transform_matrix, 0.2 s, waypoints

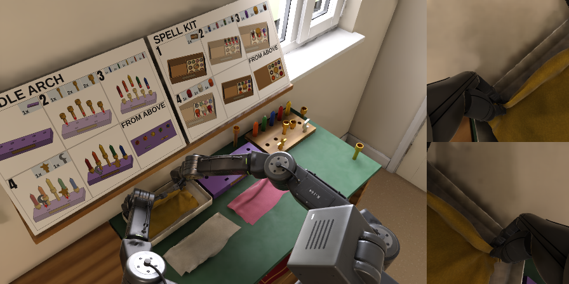R 706 -86 25, -7 0 -100, 100 0 -7, 0, tips 11 35 104, 18 41 105, 4 44 105, -11 38 102, -23 40 92. L 707 91 25, -7 0 -100, -100 1 7, 0, tips 12 -35 104, 18 -44 106, 3 -41 106, -11 -39 102, -23 -40 92. Base. Camera 23 340 1091, 52 -46 -72, -66 -75 0
right matrix: 0.005 0.997 -0.072 0.706 1.000 -0.005 0.003 -0.086 0.002 -0.072 -0.997 0.025; gripper: 0.000; thumb: 0.011 0.035 0.104; index: 0.018 0.041 0.105; middle: 0.004 0.044 0.105; ring: -0.011 0.038 0.102; little: -0.023 0.040 0.092
left matrix: -0.010 -0.997 -0.074 0.707 -1.000 0.010 -0.001 0.091 0.002 0.074 -0.997 0.025; gripper: 0.000; thumb: 0.012 -0.035 0.104; index: 0.018 -0.044 0.106; middle: 0.003 -0.041 0.106; ring: -0.011 -0.039 0.102; little: -0.023 -0.040 0.092
base: 0.000 0.000 0.000

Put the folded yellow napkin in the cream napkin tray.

right matrix: 0.006 0.996 -0.084 0.711 1.000 -0.005 0.003 -0.086 0.002 -0.084 -0.996 0.021; thumb: 0.019 0.076 0.076; index: 0.015 0.017 0.091; middle: 0.004 0.033 0.099; ring: -0.010 0.039 0.102
left matrix: -0.010 -0.996 -0.086 0.711 -1.000 0.010 -0.002 0.091 0.003 0.086 -0.996 0.020; thumb: 0.020 -0.076 0.076; index: 0.015 -0.018 0.092; middle: 0.005 -0.027 0.098; little: -0.023 -0.041 0.092
